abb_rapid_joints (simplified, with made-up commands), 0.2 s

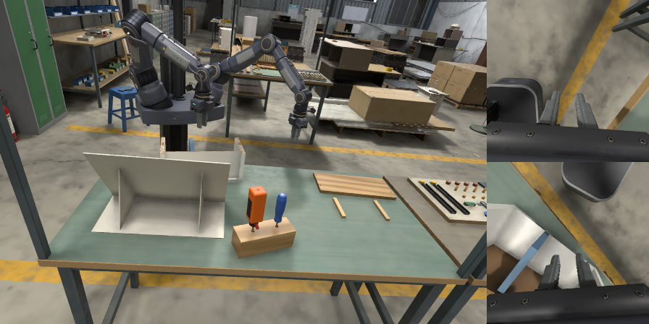R joints -9 45 26 94 -41 62 24, 456 -22 192, 0 0 -100, -52 85 0, 24. L joints 29 44 -6 76 -16 51 -116, 489 488 89, 0 0 -100, 100 -5 0, 24. Torso joints 590. Base. Camera 1565 -416 682, -76 43 -49, 44 89 11
T_ROB_R: MoveAbsJ [-9.1,44.6,25.9,94.3,-40.6,62.4,23.5], v10, fine, tool0;
T_ROB_R: g_MoveTo 24.0;
T_ROB_L: MoveAbsJ [28.5,43.8,-6.4,75.8,-16.3,50.5,-116.0], v10, fine, tool0;
T_ROB_L: g_MoveTo 23.7;
Set_torso [590.1];
Set_base [0.0,0.0,0.0];

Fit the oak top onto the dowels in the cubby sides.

T_ROB_R: MoveAbsJ [-11.9,48.8,28.0,93.6,-43.4,61.9,15.9], v300, fine, tool0;
T_ROB_L: MoveAbsJ [28.5,43.8,-6.4,75.9,-16.3,50.4,-116.0], v10, fine, tool0;
